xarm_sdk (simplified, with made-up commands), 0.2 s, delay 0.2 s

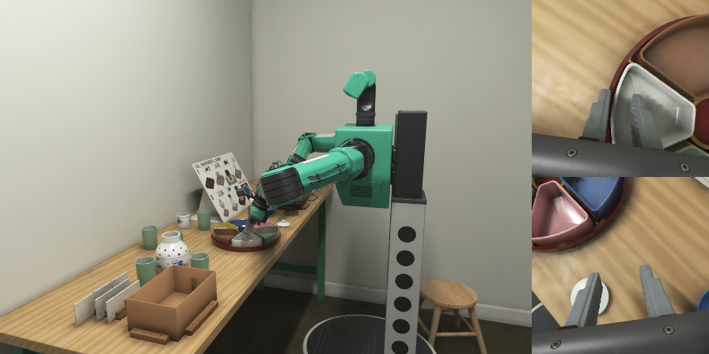R 437 -33 96, 37 48 -80, 80 -60 0, 40. L 447 322 61, 43 17 -89, 35 -94 -1, 22. Base. Camera -59 1612 559, 30 -93 -20, -95 -31 -1
right.set_servo_cartesian([436.9, -33.1, 96.1, 179.8, -37.0, 52.9])
right.set_gripper_position(308)
left.set_servo_cartesian([446.7, 322.3, 60.9, -179.6, -27.7, 20.0])
left.set_gripper_position(167)
base.move(0.0, 0.0, 0.0)

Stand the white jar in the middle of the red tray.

right.set_servo_cartesian([437.2, -33.2, 95.9, 179.8, -37.0, 52.9])
left.set_servo_cartesian([524.8, 281.7, 99.3, -179.7, -27.7, 14.0])
left.set_gripper_position(535)
base.move(0.0, 0.2, 0.0)
